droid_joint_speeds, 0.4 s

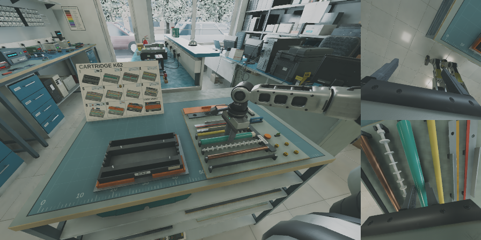R joints 92 78 -102 106 88 -81 -49, 391 -396 36, 0 0 -100, 97 -24 0, 23. L joints 2 112 10 113 115 -92 25, 334 391 220, 0 0 -100, 0 -100 0, 110. Torso joints 420. Base. Head -25 37. Camera 119 -37 428, 72 -34 -60, -42 -91 0

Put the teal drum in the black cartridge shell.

[0.10, 0.01, 0.05, 0.04, 0.06, -0.14, 0.02, 1.00, 0.00, -0.02, -0.02, 0.02, -0.03, 0.02, 0.01, 0.00, 0.011, 0.000, 0.000, 0.000, 0.00, 0.00]
